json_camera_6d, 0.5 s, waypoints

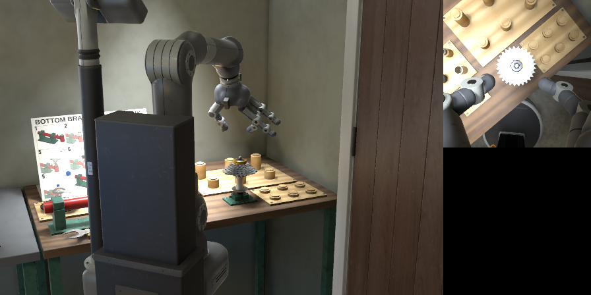R 51 -65 1840, 14 77 63, 95 8 -31, 64, tips 0 -45 170, 30 125 157, 0 42 172, -30 124 157. Base. Camera 683, -1 -96 -26
{"arm": {"position": [0.051, -0.065, 1.840], "rotation": [0.292, -0.637, 0.714, 0.946, 0.084, -0.313], "gripper": 0.064, "thumb": [0.000, -0.045, 0.170], "index": [0.030, 0.125, 0.157], "middle": [0.000, 0.042, 0.172], "ring": [-0.030, 0.124, 0.157]}, "base": [0.000, 0.000, 0.000]}

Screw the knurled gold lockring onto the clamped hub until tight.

{"done": true}
